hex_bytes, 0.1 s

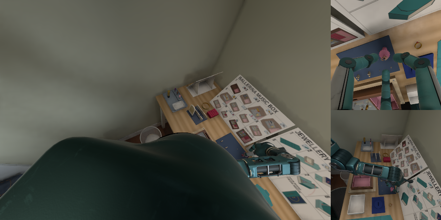R 534 738 88, 0 100 0, -41 0 -91, 36, tips 0 -27 152, 23 13 152, -23 13 152. Base. Camera 1607, 0 88 48, 100 0 0

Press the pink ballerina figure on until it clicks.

7FD7EF869800800800C10800800800800800800800800800800800800
